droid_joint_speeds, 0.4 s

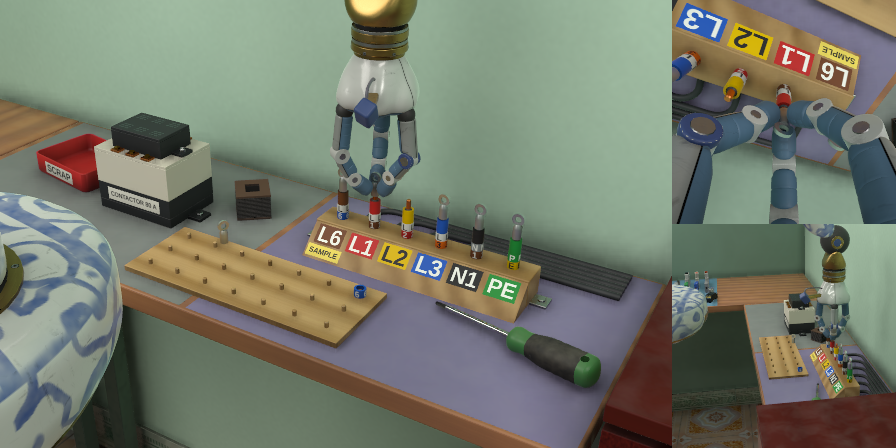R joints 8 48 7 90 -9 42 -85, 576 -27 809, -1 0 -100, 3 100 0, 7, tips 0 -12 147, 10 5 147, -10 6 147. Torso joints 519. Base. Camera -151 -544 1243, 69 54 -48, 62 -78 1

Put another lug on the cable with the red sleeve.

[0.00, 0.01, 0.00, 0.00, 0.00, -0.01, 0.00, 0.97, 0.000, 0.000, 0.000, 0.000, 0.000, 0.000, 0.000, 0.000, 0.000, 0.000, 0.000, 0.000, 0.000]
